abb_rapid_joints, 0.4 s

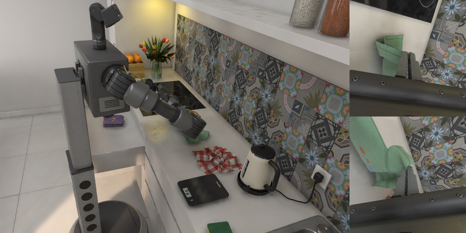R joints 56 23 -89 129 -25 -103 33, 492 -65 592, 88 7 -47, 47 -17 86, 2. L joints 3 1 -19 123 45 -75 54, 531 215 512, 74 -4 -67, 67 -11 74, 4. Torso joints 943. Base. Camera -219 -1240 1323, 43 75 -50, 88 -46 6
T_ROB_R: MoveAbsJ [55.9,23.0,-88.9,129.2,-25.2,-103.2,33.1], vmax, fine, tool0;
T_ROB_R: g_MoveTo 2.2;
T_ROB_L: MoveAbsJ [3.5,0.6,-18.9,122.6,45.2,-74.9,53.6], vmax, fine, tool0;
T_ROB_L: g_MoveTo 3.9;
Set_torso [943.3];
Set_base [0.0,0.0,0.0];

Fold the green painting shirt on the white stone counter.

T_ROB_R: MoveAbsJ [53.4,21.0,-93.8,129.3,-27.6,-106.7,39.0], vmax, fine, tool0;
T_ROB_R: g_MoveTo 0.0;
T_ROB_L: MoveAbsJ [-5.5,-4.7,-9.8,123.9,27.6,-71.0,59.6], vmax, fine, tool0;
T_ROB_L: g_MoveTo 5.7;
Set_base [-0.1,0.0,0.0];
